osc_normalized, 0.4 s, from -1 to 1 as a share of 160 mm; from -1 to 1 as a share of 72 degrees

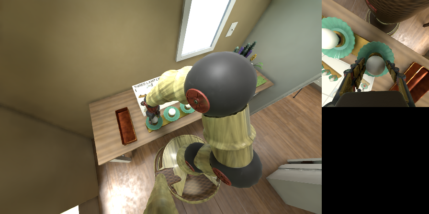R 351 163 131, 1 0 -100, -71 71 -1, 66. Base. Camera 38 180 901, 46 -10 -88, -21 -98 0

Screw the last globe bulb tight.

[-0.001, 0.002, 0.002, -0.002, -0.002, 0.635, 0.00, 0.000, 0.000, 0.000]
